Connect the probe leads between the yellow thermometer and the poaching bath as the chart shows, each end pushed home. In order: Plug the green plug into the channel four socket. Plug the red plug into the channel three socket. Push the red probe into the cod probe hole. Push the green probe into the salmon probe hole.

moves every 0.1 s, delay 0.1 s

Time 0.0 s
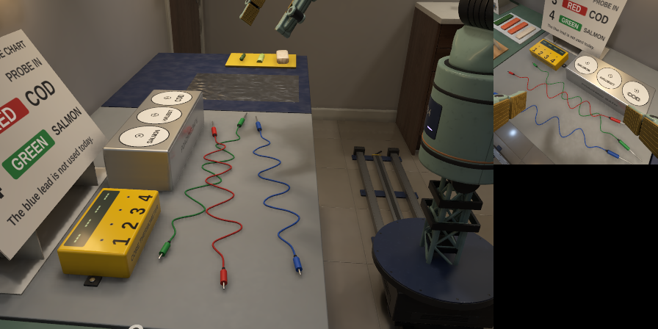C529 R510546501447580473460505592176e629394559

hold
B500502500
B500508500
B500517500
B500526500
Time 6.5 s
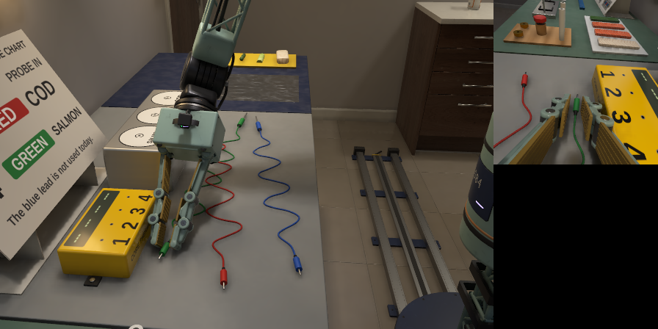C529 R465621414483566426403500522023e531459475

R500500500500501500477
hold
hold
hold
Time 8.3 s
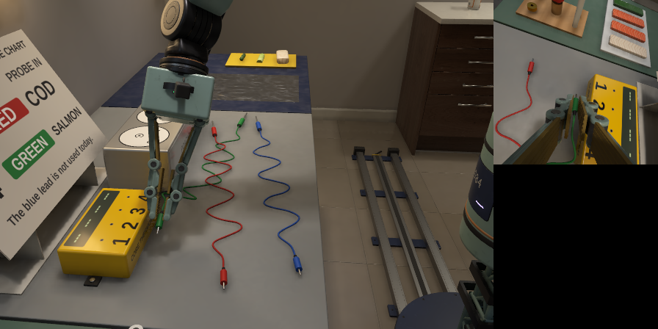C529 R463606416484587453402480496010e547439462

R495491504518492505500
R494491505518492505500
R494491504518492504500
R495491504517493504500
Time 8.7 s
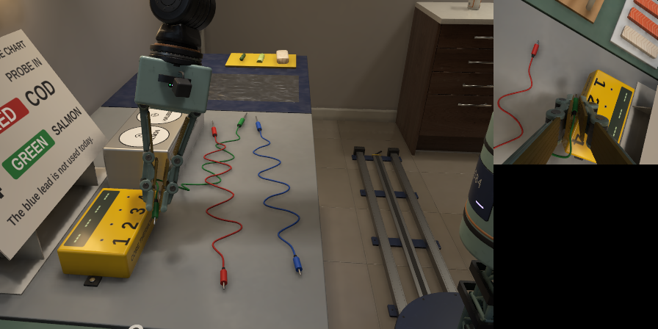C529 R461602418483595473405477479010e553434453

R494493505517493504500
R494492505518493504500
R493493505518493505500
R493493505518493506500
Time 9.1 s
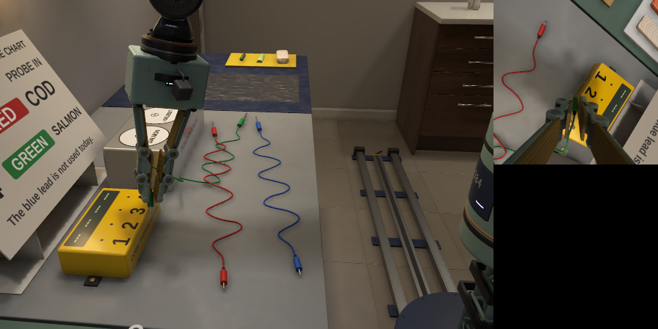C529 R458599421479598493410478463010e556432445

R492493506518494506500
R492493506518494506500
R491495507518493506500
R491496508519493507500
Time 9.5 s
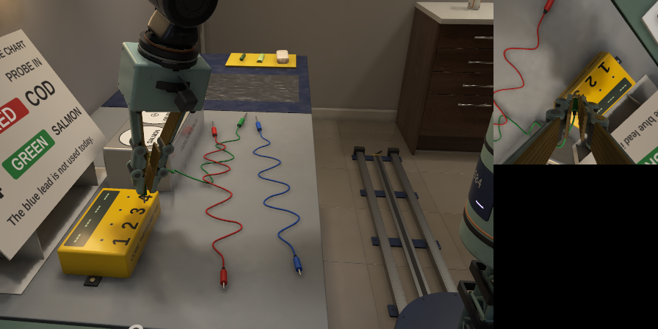C529 R455596424471595514416482448010e558432437

R491496507519494507500
R490496507519494506500
R490498507518494505500
R491501507518494505500
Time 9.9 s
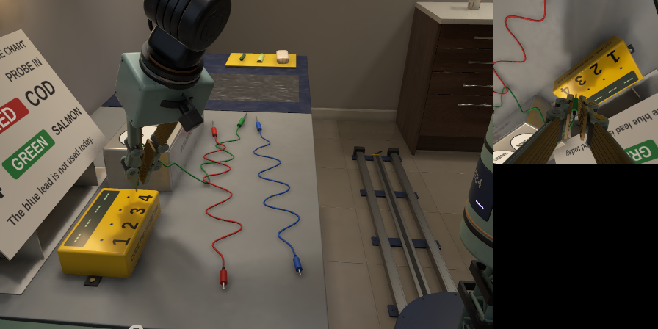C529 R451594427462586533423490437010e558435429

R491503507516495505500
R490505507514496505500
R492511506510498503500
R494516504506499502500
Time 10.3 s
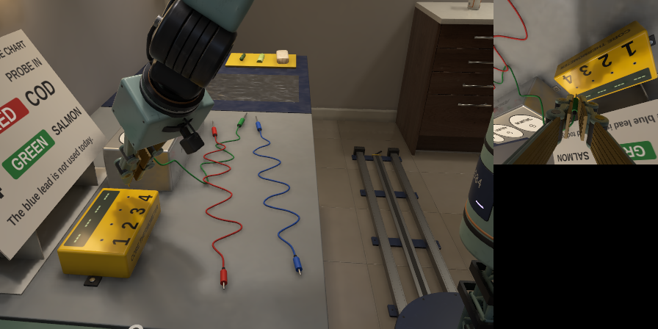C529 R447597430456577546428499431010e555442422

R496513503
hold
hold
R501500500
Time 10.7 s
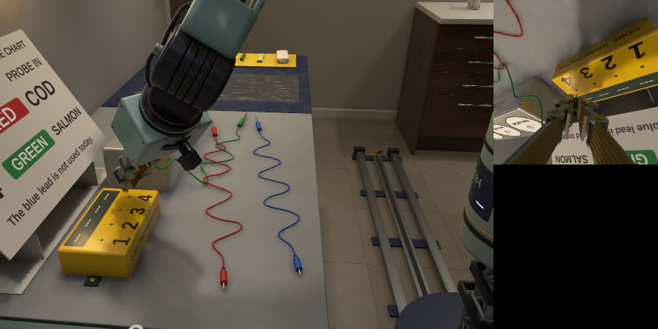C529 R446600431454575547428500431010e553444421

hold
R500502500
R499504500
R499505501
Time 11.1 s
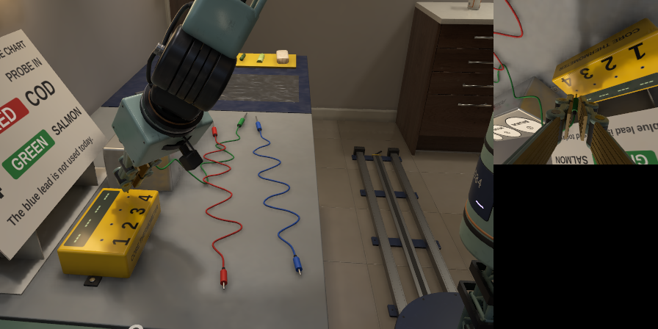C529 R446601431455576547428500431010e552445421

R500505501
R501505500
R500506500
R500506500
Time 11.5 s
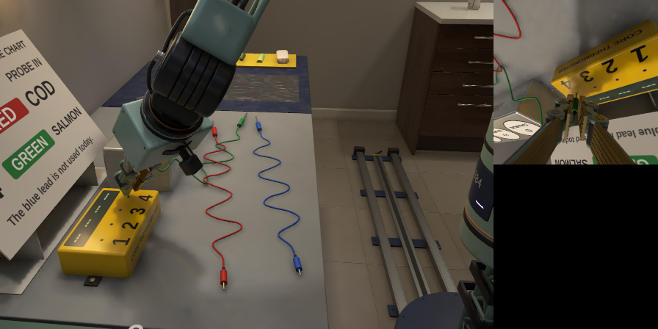C529 R446603431455576547428500431010e551446420

R500506500
R500506500
R500507500
R500507500
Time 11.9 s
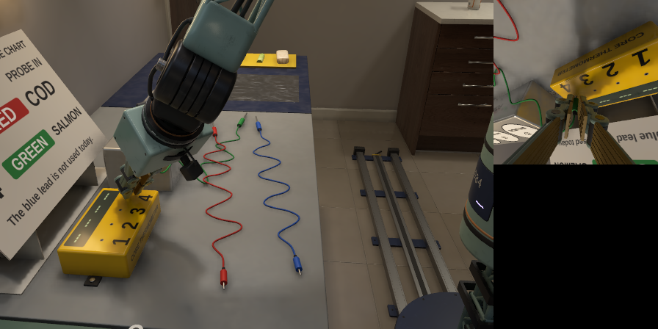C529 R446605431454575548428500431010e550448420

R500508500
R500509500
R500511500
hold
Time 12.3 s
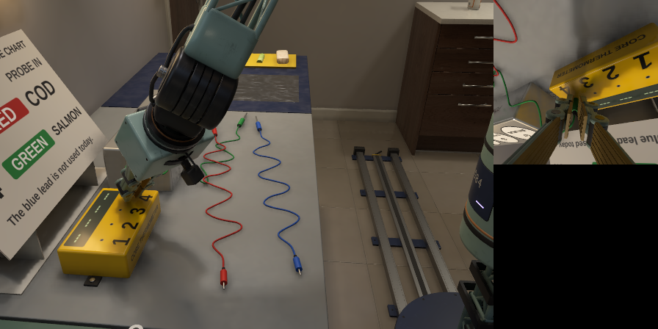C529 R446607431454574548428500431010e549449419

hold
R500504501
R500501501499500498519
R500500501499500499500
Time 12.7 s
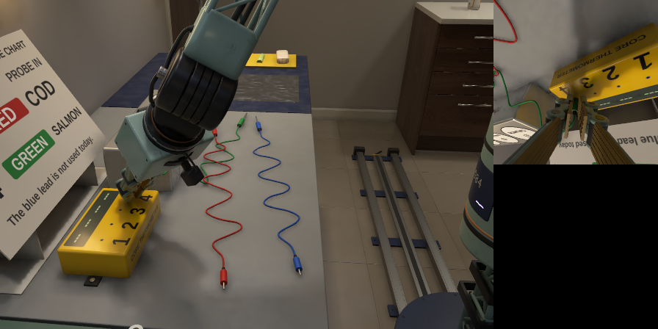C529 R446606431454575548428500431010e550449419

hold
hold
hold
hold
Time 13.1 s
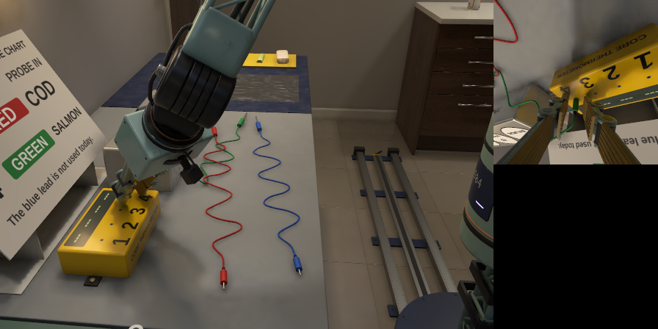C529 R446607431455575547428500431029e550449420

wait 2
R507490493
R515482486499500500500
R522479482494501498500
R522485483488502495500
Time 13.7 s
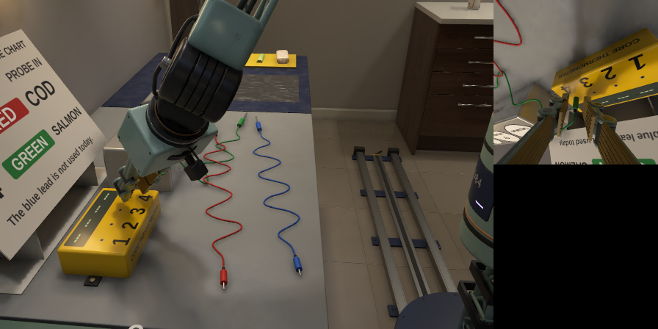C529 R451601427454576546428499431030e556442419

R520489486484504493500
R517491488482505492500
R515495489482505492500
R516496490482505492500
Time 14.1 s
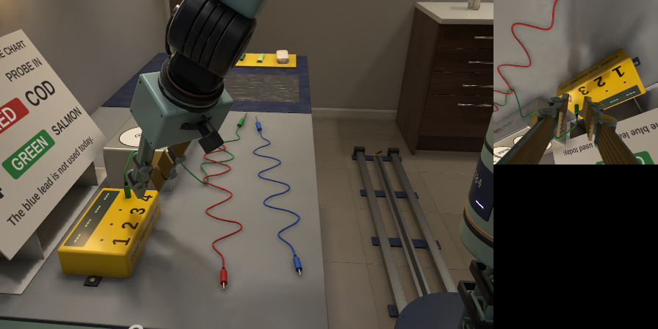C529 R459597421463588530423490437029e562432427

R516497490482504492500
R515498491482504492500
R515498490483504493500
R514498490483504493500
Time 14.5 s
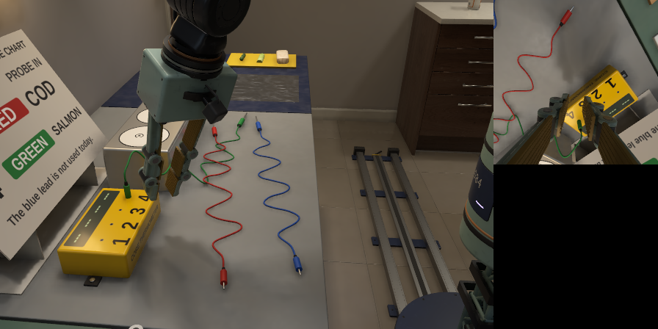C529 R466595417473596510418483445029e564427436

R515500490483504492500
R514501491483504492500
R514502490483504493500
R514502491483505494500
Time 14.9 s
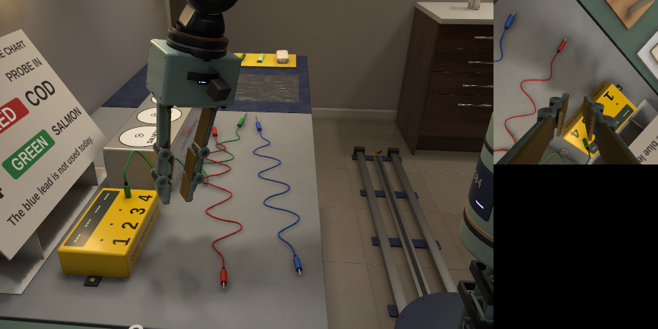C529 R472595412482598490413479455030e564425443

R514502491482505494500
R514504490482505493500
R513505490482505492500
R513507490482505491500
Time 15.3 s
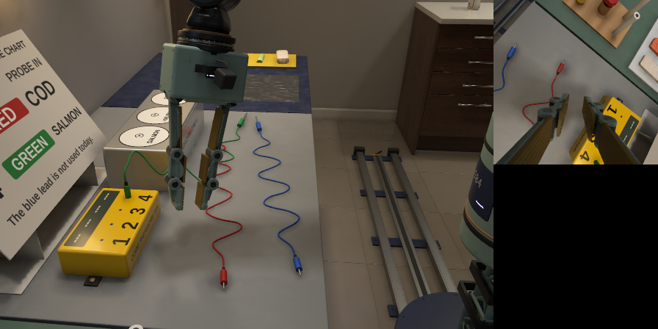C529 R479596408488594469408478468030e562426450

R513508491482505491500
R512509491482505491500
R511510491482505491500
R510510492482505490500
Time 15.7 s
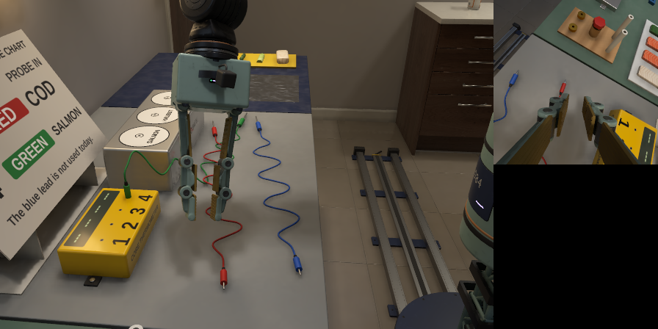C529 R484600404496586448403484480030e554432457

R510512492483505490500
R508514492484505491500
R508516493486504492500
R507520493489503492500
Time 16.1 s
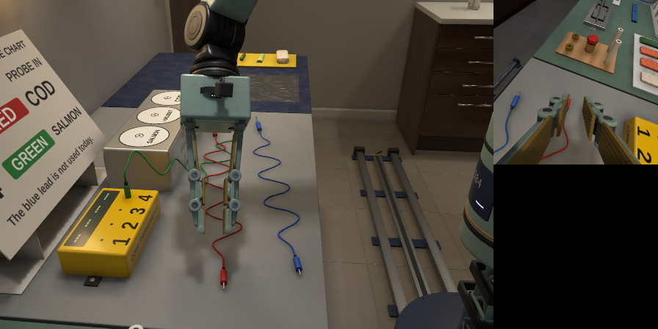C529 R489605400502573431401494491029e544442463

R506523493492502494500
R504523493495501497500
R502517496
R501508498
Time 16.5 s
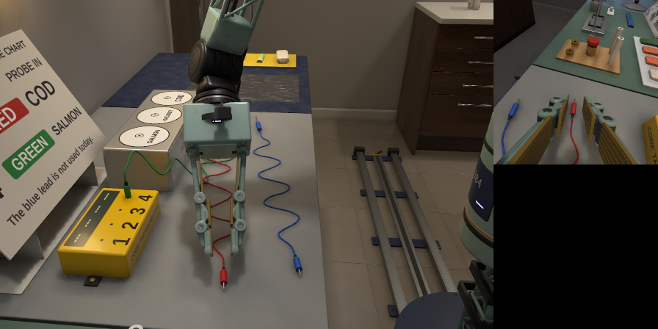C529 R491614397505566425400500493029e536452464

hold
hold
R500507497
R501513495
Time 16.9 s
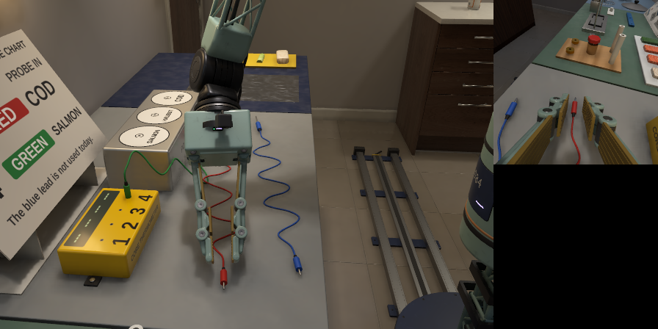C529 R491615397505565425400500493030e535453464

R501514496
R501510499
R500506500
hold
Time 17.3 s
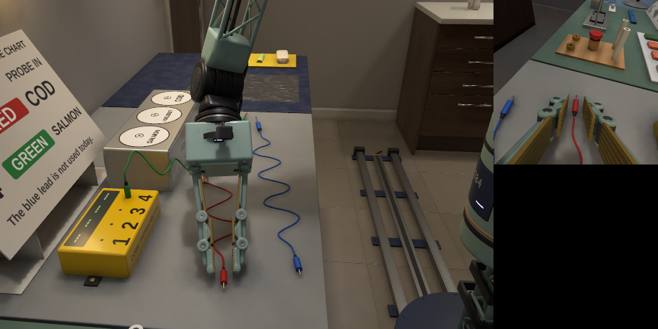C529 R491621396505565424400500493029e533457463

hold
R500500500500501500470
hold
hold
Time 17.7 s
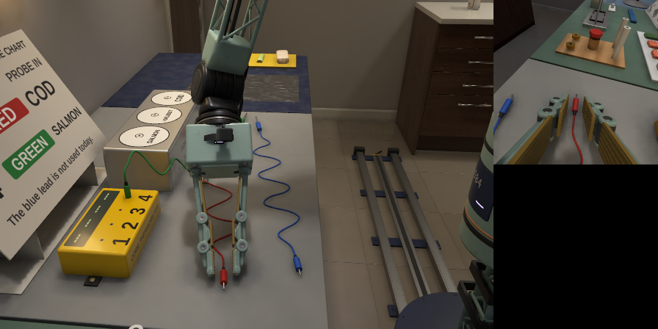C529 R491621396505565424400500494026e533457463

hold
hold
hold
hold
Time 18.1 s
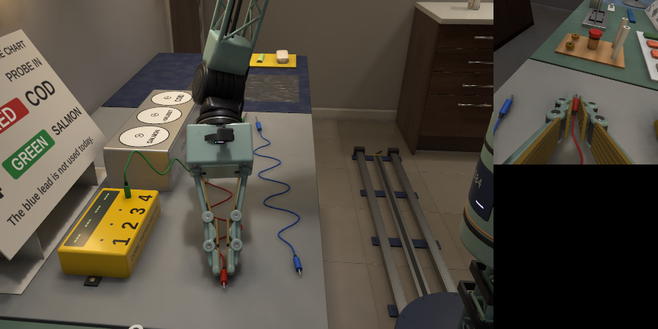C529 R491621396504565424400500494010e533457463

hold
R497487501501499501500
R495474503502499502500
R493471505507497505500
R490478505511494509500
R489483504514493509500
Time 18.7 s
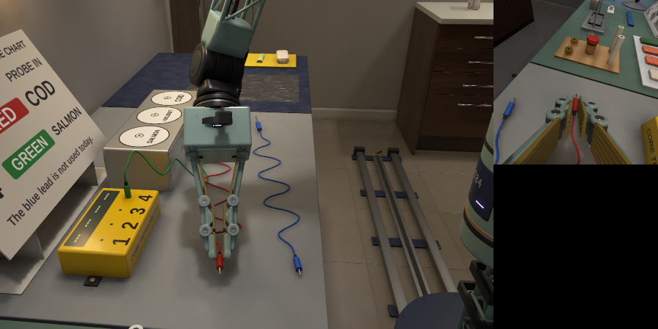C529 R489611397503570429401494491010e541446461

R490486505515494509500
R489488505516494510500
R488489506516494510500
R487490506516494509500
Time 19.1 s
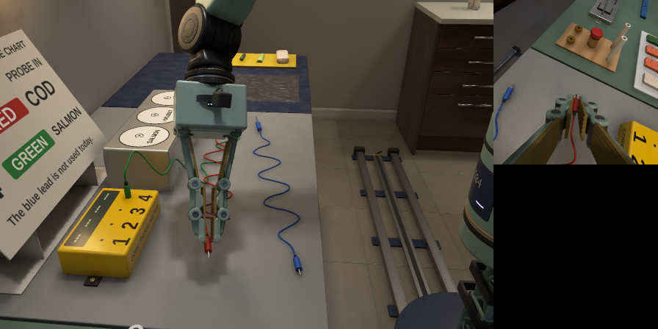C529 R484605400498583444404484479010e551435455

R487491507516494509500
R487491507517494509500
R486491506517494508500
R485492507517494508500
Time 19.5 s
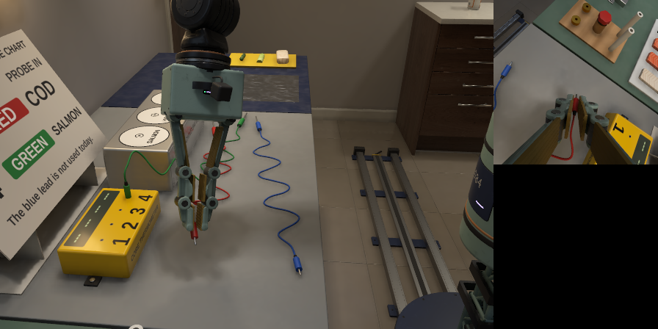C529 R477600403491593466409478464010e558430448

R485493507517494507500
R485493507517495507500
R484494507518495507500
R484496508518495508500
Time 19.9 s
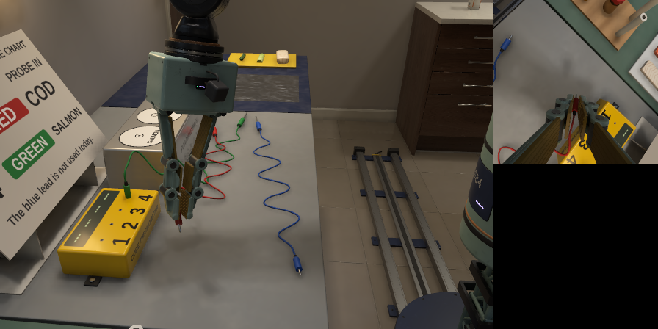C529 R472598406485598484415479452010e561428441

R484496508517495508500
R484496508517496508500
R484497508517496508500
R483497508517496509500
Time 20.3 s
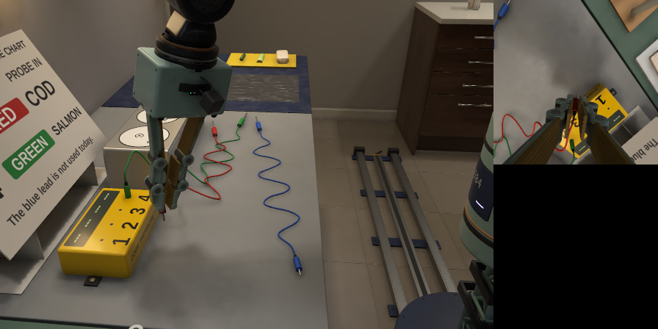C529 R465596410476597504421483442010e563429433

R482497509518496509500
R482498508518495508500
R482500508519496508500
R483501508518496508500
